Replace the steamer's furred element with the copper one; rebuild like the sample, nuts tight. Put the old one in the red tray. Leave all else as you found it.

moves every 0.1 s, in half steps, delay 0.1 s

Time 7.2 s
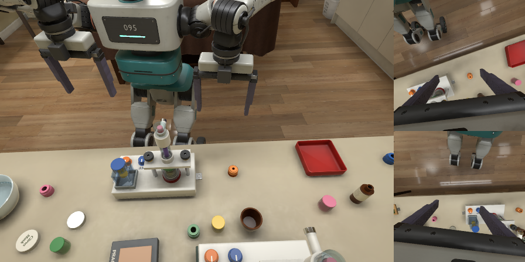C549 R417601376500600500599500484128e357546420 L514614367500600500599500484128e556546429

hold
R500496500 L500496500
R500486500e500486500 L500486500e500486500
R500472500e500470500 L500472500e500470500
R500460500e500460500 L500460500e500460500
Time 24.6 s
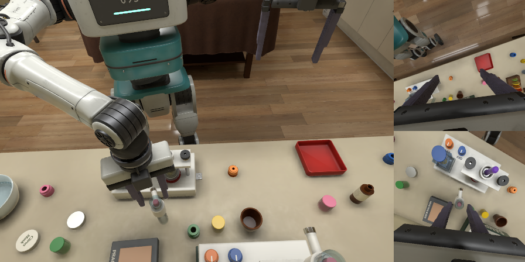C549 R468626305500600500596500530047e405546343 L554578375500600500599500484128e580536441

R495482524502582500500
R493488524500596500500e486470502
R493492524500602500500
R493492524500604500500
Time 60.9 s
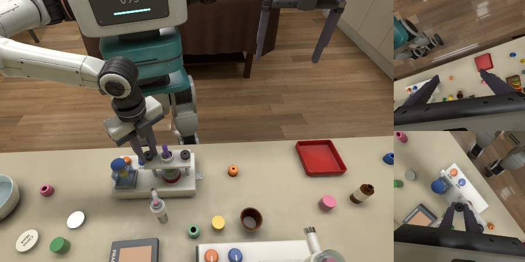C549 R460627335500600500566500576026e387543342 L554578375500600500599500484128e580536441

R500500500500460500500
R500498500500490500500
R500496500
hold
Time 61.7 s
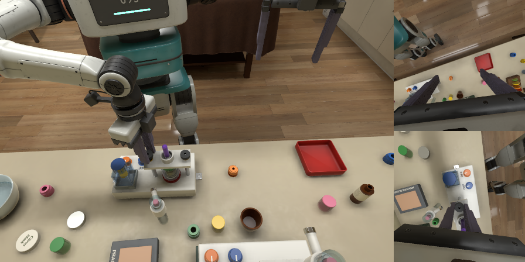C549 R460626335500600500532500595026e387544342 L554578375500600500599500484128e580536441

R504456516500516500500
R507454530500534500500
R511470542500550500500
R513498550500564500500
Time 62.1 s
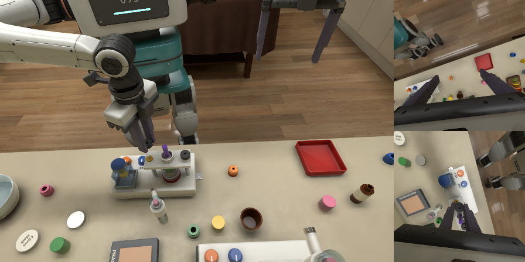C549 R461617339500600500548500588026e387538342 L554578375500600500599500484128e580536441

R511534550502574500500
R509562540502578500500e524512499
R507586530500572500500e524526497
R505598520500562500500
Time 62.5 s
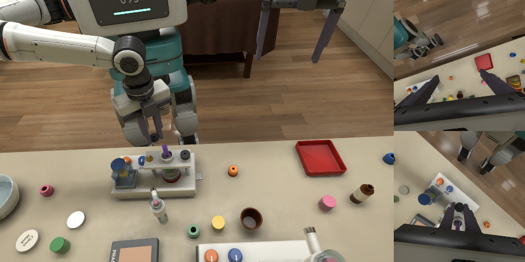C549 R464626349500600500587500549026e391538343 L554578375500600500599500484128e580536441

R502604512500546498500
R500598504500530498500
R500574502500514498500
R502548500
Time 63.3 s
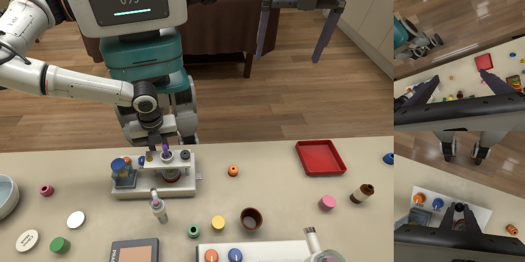C549 R464653352500600500598500520026e397554342 L554578375500600500599500484128e580536441

hold
R500502500500500500514
hold
hold
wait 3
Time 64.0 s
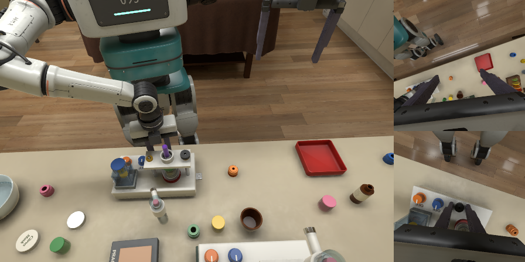C549 R464654352500600500598500520040e397554342 L554578375500600500599500484128e580536441

R500490500
R500476500
R500450500500504500500
R502424500500510500500
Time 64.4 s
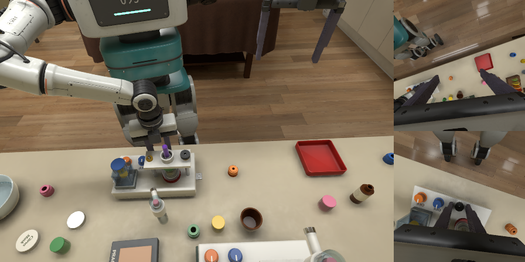C549 R464651352500600500598500520040e396552341 L554578375500600500599500484128e580536441

R504406496500526500500e490442504
R508402494500548500500
R512408492500566500500
R514420490502576502500
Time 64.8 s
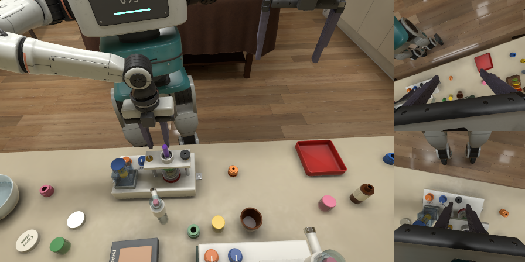C549 R465632351501600500600499499040e394541342 L554577375500600500599500484128e580536441

R516428486502582502500
R520436485500588500500e514456512
R525444483500592500500
R527452481500594500500
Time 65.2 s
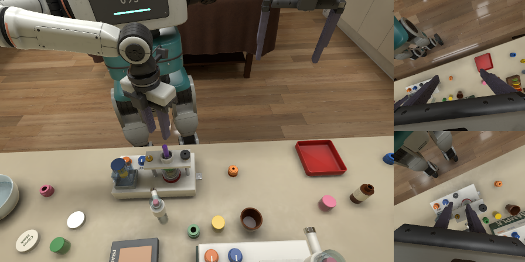C549 R469616348500600500581500441040e396532344 L554578375500600500599500484128e580536441

R531462479500596500500
R533470475500598500500
R535482475500598500500e538480515
R539496473498598500500
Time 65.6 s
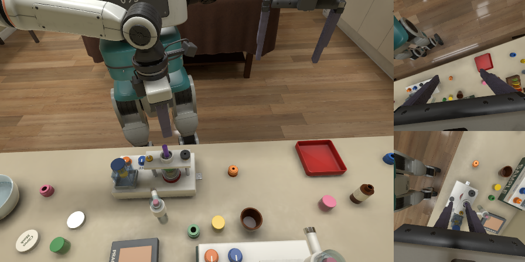C549 R475607344500600501521501402040e402526347 L554578375500600500599500484128e580536441

R539514473498596500500
R535536473498592500500
R529556479500578500500
R520570487500556498500
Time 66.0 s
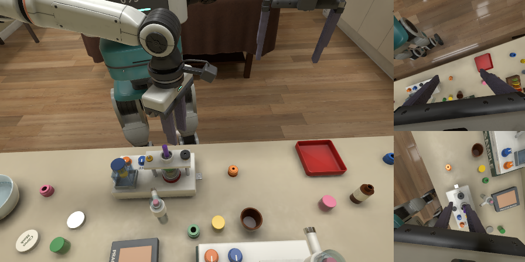C549 R483610338499600500451500413040e411526350 L554578375500600500599500484128e580536441

R510570492498534498500
R504560496498514500500
R500544500
R500526500
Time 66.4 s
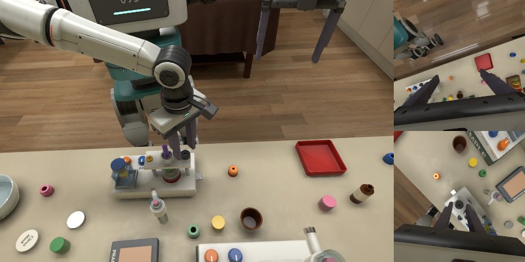C549 R486624336500600500428500431040e417533349 L554578375500600500599500484128e580536441

R500512500
hold
R500502500
hold
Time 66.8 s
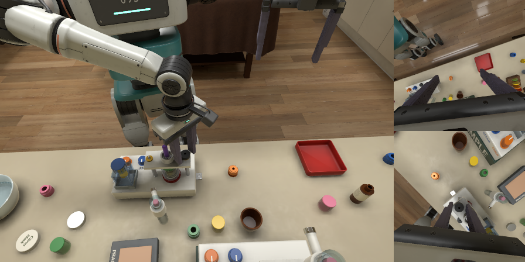C549 R486628336500600500428500431040e417535349 L554578375500600500599500484128e580536441

hold
hold
R500500500500502500480
hold
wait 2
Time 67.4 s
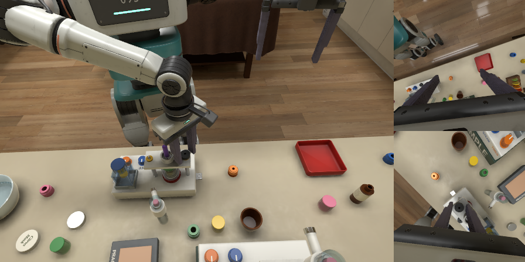C549 R486628336500600500427500431040e417535349 L554578375500600500599500484128e580536441

hold
hold
R500500498500486500500
R500500498500462500490
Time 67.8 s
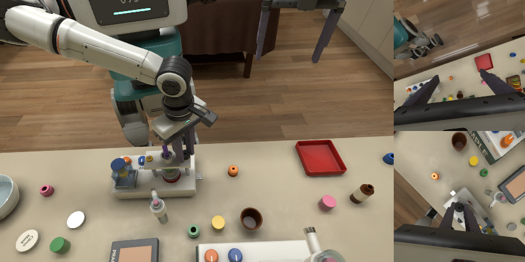C549 R486628336500600500428500430026e417535349 L554578375500600500599500484128e580536441

R500500498500434500500
R500500498500408500500e492510496
R500500498500394500500
R500500498500390500500
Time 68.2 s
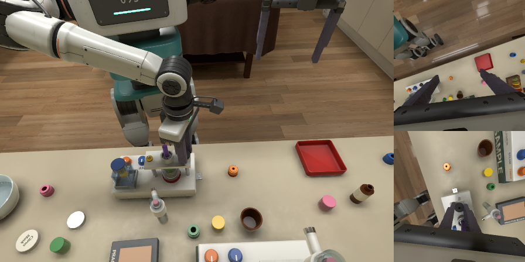C549 R486628336500600500476500403026e416537348 L554578376500600500599500484128e580536441

R500500498500390500500
R500500498500390500500
R500500498500390500500e496506498
R500500498500390500500
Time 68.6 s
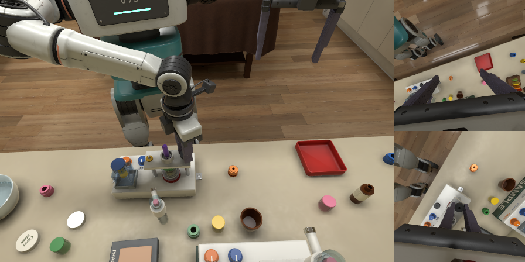C549 R486628336500600500556500417026e415541347 L554578376500600500599500484128e580536441

R500500498500390500500
R500500498500390500500
R500500498500390500500
R500500498500390500500
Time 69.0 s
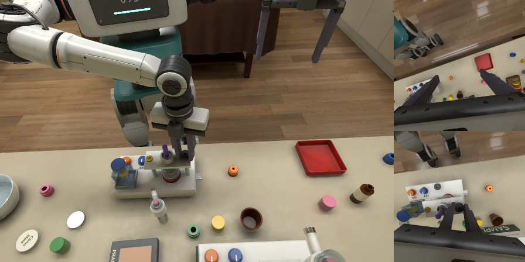C549 R486628336500600500599500486026e414543346 L554578375500600500599500484128e580536441

R500500498500390500500
R500500498500390500500
R500500498500390500500
R500500498500390500500
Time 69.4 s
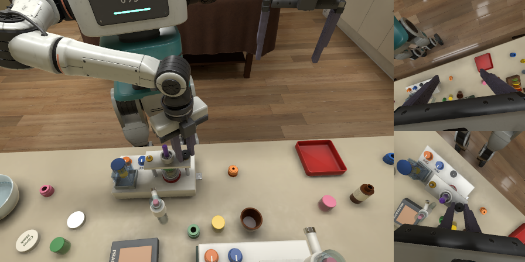C549 R486628336500600500577500564026e413546346 L554578376500600500599500484128e580536441

R500500498500416502500
R500500498500460502500
hold
R500500498498498500500
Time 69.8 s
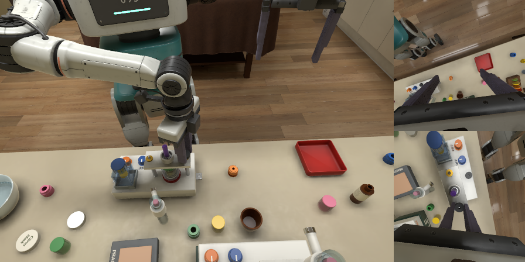C549 R486628336500600501538500593026e413547345 L554578376500600500599500484128e580536441

Re502488502
hold
hold
hold
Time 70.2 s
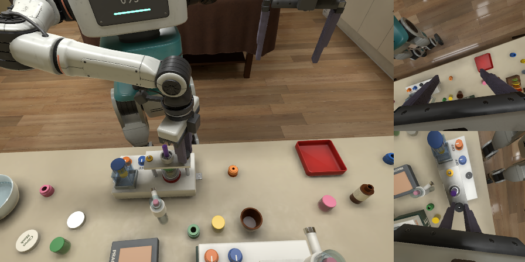C549 R486628336500600500537500593026e413546346 L554578376500600500599500484128e580536441

R500500498500502500512
hold
hold
hold
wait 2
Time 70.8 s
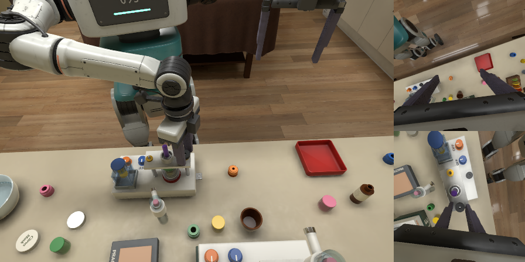C549 R486628335500600500538500593038e413546346 L554578375500600500599500484128e580536441

R500500502500520500500
R500500500500556500500
R500500500500586500500
R500500500500602500500
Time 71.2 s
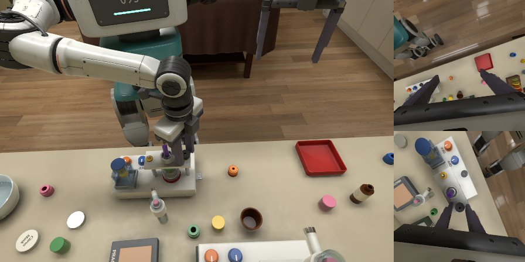C549 R486628336500600500562500578038e413546346 L554578375500600500599500484128e580536441

R500500500500608500500
R500500500500608500500
R500500502500610500500
R500500502500610500500
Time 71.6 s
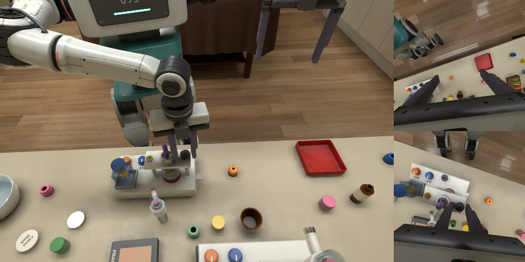C549 R486628336500600500600500509038e413544346 L554578375500600500599500484128e580536441

R500500500500610500500e506482504
R502500500500610500500
R500500500500610500500
R500500500500610500500
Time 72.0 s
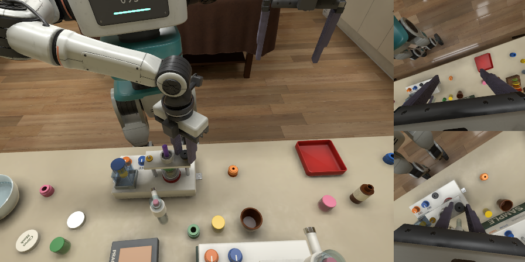C549 R486628336500600500573500432038e415541347 L554578375500600500599500484128e580536441

R500500498500610500500
R500500500500610500500
R500500500500610500500
R500498500500610500500
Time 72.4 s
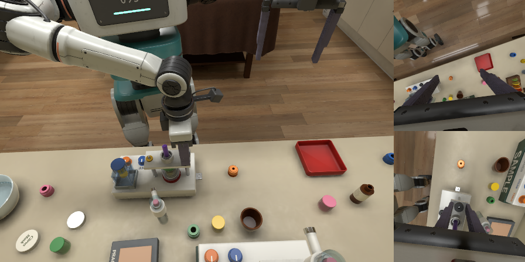C549 R486628336500600500499500400038e415539347 L554578375500600500599500484128e580536441

R500498500500610500500e508478508
R500500500498610500500
R500500500498610500500
R500500500500610500500
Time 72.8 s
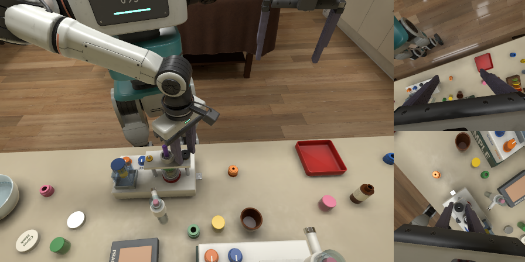C549 R486628336500600500425500434038e417535349 L554578375500600500599500484128e580536441

R500500500500610500500
R500500500500610500500
R500500500500608500500
R500500500500608500500
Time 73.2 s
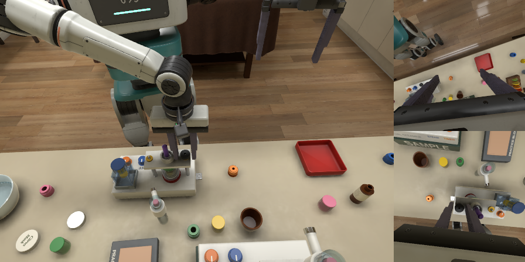C549 R486628336500600500401500511038e419532351 L554578375500600500599500484128e580536441

R500500500500610500500e504490506
R500500500500610500500
R500500500500610500500
R500500500500610500500
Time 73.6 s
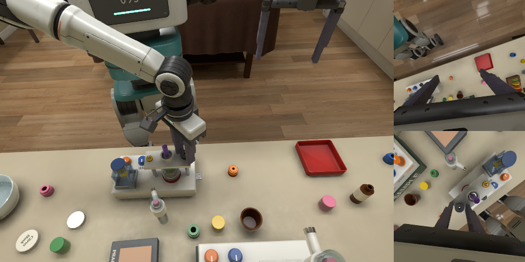C549 R486628336500600500441500581038e420529352 L554578375500600500599500484128e580536441

R500500500500586500500
R500500500500540500500
hold
R500500500500500500500
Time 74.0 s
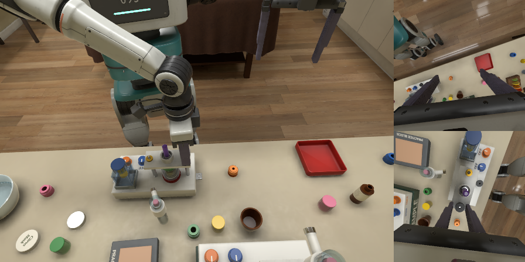C549 R486628336500600500487500599038e422526355 L554578375500600500599500484128e580536441

hold
hold
R500500502500500500482
hold
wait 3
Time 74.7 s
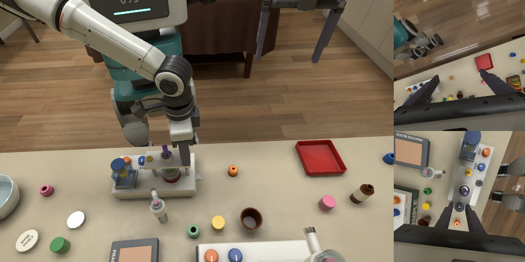C549 R486628336500600500487500599032e422526355 L554578375500600500599500484128e580536441

hold
R500500498500478500500
R500500498500440500500
R500500498500412500490
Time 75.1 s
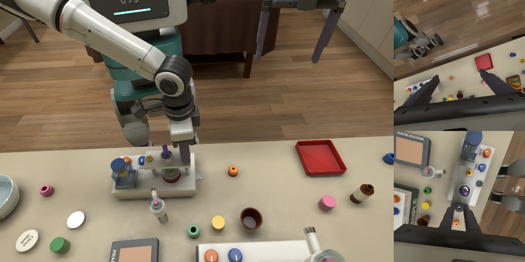C549 R486628336500600500480500598026e422526354 L554578375500600500599500484128e580536441

R500500498500398500500
R500500498500392500500
R500500498500390500500
R500500498500390500500
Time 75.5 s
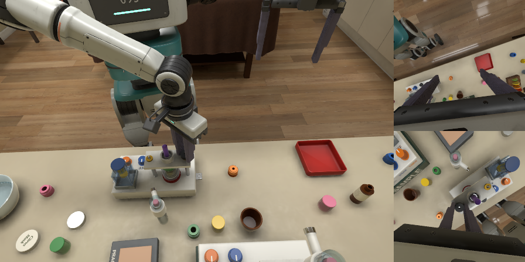C549 R486628336500600500420500560026e419530352 L554578375500600500599500484128e580536441

R500500498500390500500
R500500498500390500500
R500500498500390500500
R500500498500390500500
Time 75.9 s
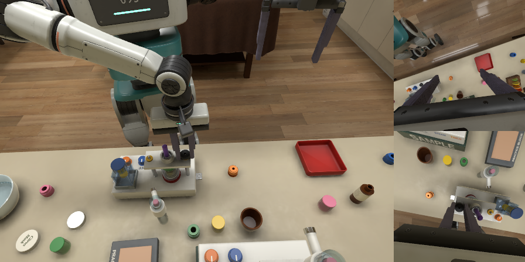C549 R486628336500600500402500480026e417535349 L554578376500600500599500484128e580536441

R500500498500390500500
R500500498500390500500
R500500498500390500500
R500500498500390500500e496506498
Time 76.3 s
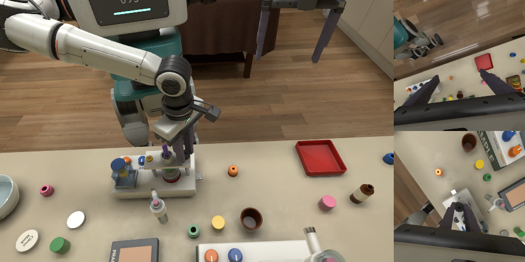C549 R486628336500600500449500414026e415539348 L554578376500600500599500484128e580536441

R500500498500390500500
R500500498500390500500
R500500498500390500500
R500500498500390500500
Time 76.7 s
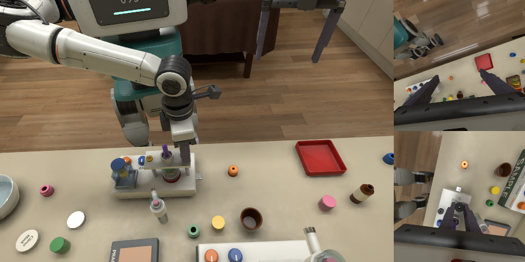C549 R486628336500600500529500404026e415541347 L554578376500600500599500484128e580536441

R500500498500390500500
R500500498500390500500
R500500498500390500500
R500500498500390500500
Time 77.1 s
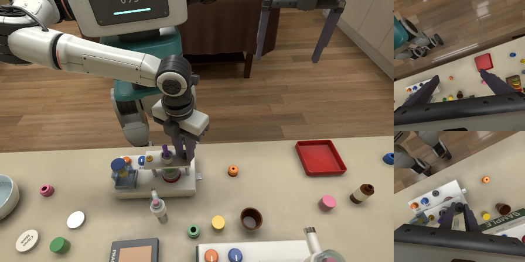C549 R486628336500600500590500457026e414544346 L554578376500600500599500484128e580536441

R500500498500390500500
R500500498500390500500e498500500
R500500498500390500500
R500500498500390500500
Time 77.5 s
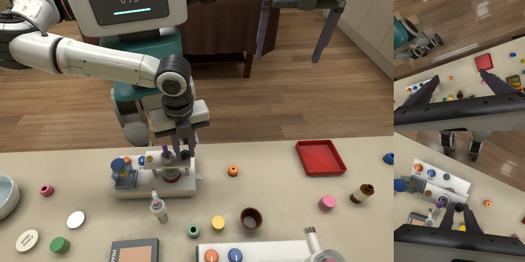C549 R486628336500600500592500538026e413546346 L554578376500600500599500484128e580536441

R500500498500390500500
R500500498500414500500
R500500498500458500500
hold
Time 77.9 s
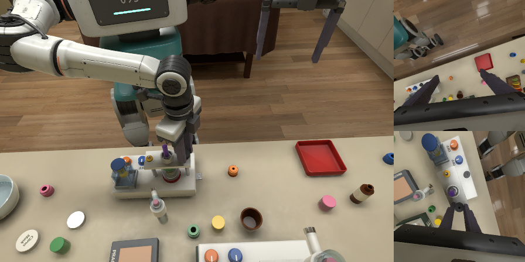C549 R486628336500600500540500591026e413547345 L554578376500600500599500484128e580536441

hold
R500500498498502500512
hold
hold
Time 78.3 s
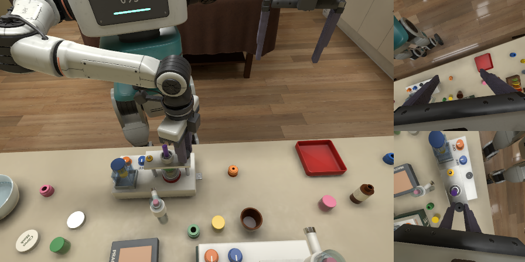C549 R486628336500600500536500593026e413548345 L554578376500600500599500484128e580536441

hold
R500500498500500500500
hold
hold
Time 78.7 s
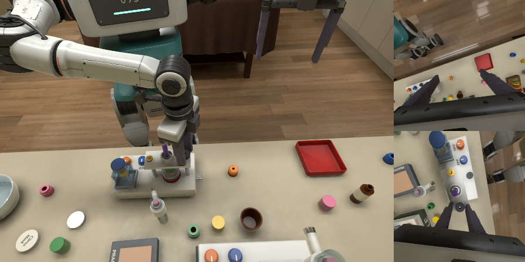C549 R486628335500600500536500593038e413547345 L554578375500600500599500484128e580536441

R500500502500502500500
R500500502500512500500
R500500500500550500500
R500500500500588500500
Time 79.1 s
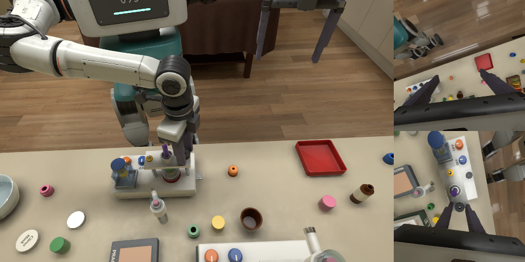C549 R486628336500600500539500592038e413547345 L554578375500600500599500484128e580536441

R500500500500606500500
R500500500500610500500
R500500500500610500500e504488502
R500500500500610500500
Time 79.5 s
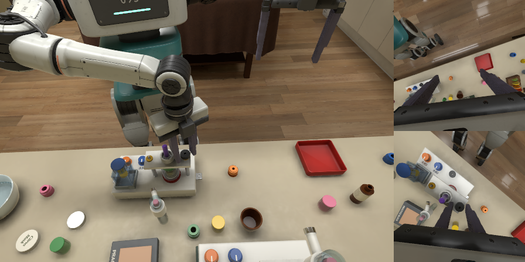C549 R486628336500600500591500541038e413546346 L554578375500600500599500484128e580536441

R500500500500610500500
R500502500500610500500
R500500500500610500500
R500500502500610500500e502484504
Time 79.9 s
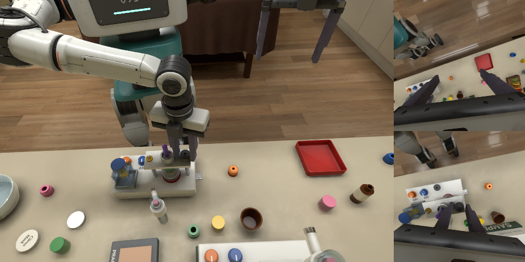C549 R486628336500600500592500460038e414544346 L554578375500600500599500484128e580536441

R500500502500610498500
R500498500500610498500
R500500498500610500500
R500500498500610500500
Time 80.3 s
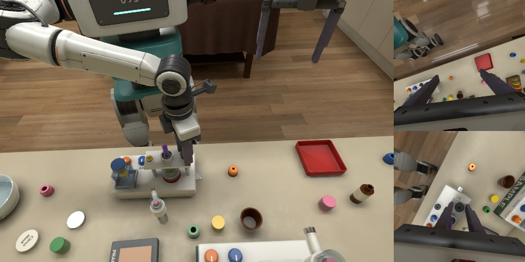C549 R486628336500600500532500405038e414541347 L554578376500600500599500484128e580536441

R500500500500610500500
R500500500500610500500e506482506
R500500502500610500500
R500500500500610500500
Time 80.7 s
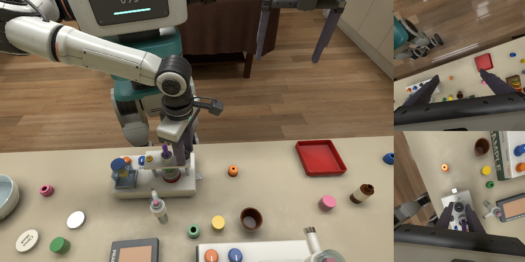C549 R486628336500600500451500413038e415539348 L554578375500600500599500484128e580536441

R500500500500610500500
R500498500500610500500
R500500500500610500500
R500500500500608500500e510478510
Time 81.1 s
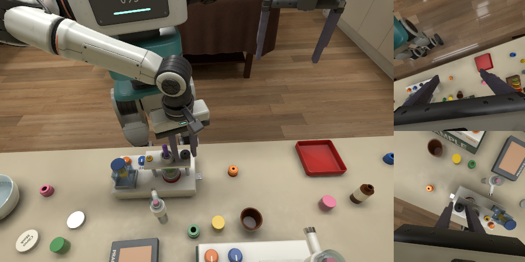C549 R486628336500600500403500478038e417535349 L554578375500600500599500484128e580536441

R500500500500610500500
R500500500500610500500
R500500500500610500500
R500500500500610500500
